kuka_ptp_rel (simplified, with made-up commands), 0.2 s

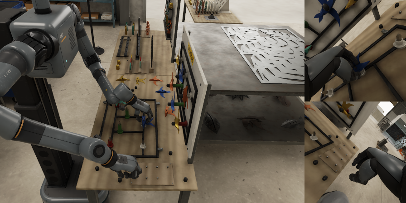R joints -31 90 -17 115 32 -13 47, 421 -442 131, 2 0 -100, 99 17 2, 26, tips 16 25 124, 25 68 125, 6 68 124, -13 40 66. L joints 13 12 -61 89 -21 -69 70, 476 -31 46, 5 2 -100, -100 2 -5, 26, tips 17 -26 123, 25 -68 125, 6 -67 125, -14 -42 56. Torso joints 774. Base. Camera 485 -966 913, 3 79 -62, 100 -1 4

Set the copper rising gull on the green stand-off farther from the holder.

R: PTP_REL {A1 0.10, A2 -0.06, A3 -0.09, A4 -0.02, A5 -0.01, A6 -0.04, A7 -0.03}
R: GRIP(26.6)
L: PTP_REL {A1 0.39, A2 0.78, A3 0.80, A4 2.97, A5 1.37, A6 -1.91, A7 -1.86}
L: GRIP(26.4)
L: SET_ring({ring_x -0.1, ring_y 0.1, ring_z 1.3})
